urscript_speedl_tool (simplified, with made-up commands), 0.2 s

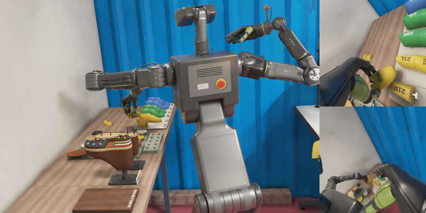R 354 209 1759, -87 40 -29, -35 -8 93, 96, tips 15 -12 123, 21 106 124, 4 106 125, -13 107 122, -28 104 102. L -226 606 1939, -11 99 -8, 65 1 -76, 37, tips 14 -20 124, 24 -73 125, 6 -71 125, -10 -42 56, -22 -42 51. Base. Camera 694, -3 29 96, 100 9 0

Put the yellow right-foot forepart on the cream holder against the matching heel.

right: speedl(in_tool([0.000, 0.000, 0.000, 0.00, 0.00, 0.00]), a=5)
right: rq_move(0)
right: set_thumb([0.000, 0.000, 0.000])
right: set_index([0.000, 0.000, 0.000])
right: set_middle([0.000, 0.000, 0.000])
right: set_ring([0.000, 0.000, 0.000])
right: set_little([0.000, 0.000, 0.000])
left: speedl(in_tool([0.064, 0.066, -0.052, 0.10, -0.01, 0.68]), a=5)
left: rq_move(197)
left: set_thumb([0.000, 0.000, 0.000])
left: set_index([0.000, 0.000, 0.000])
left: set_middle([0.000, 0.000, 0.000])
left: set_ring([0.000, 0.000, 0.000])
left: set_little([0.000, 0.000, 0.000])
set_base([0.000, 0.000, 0.00])
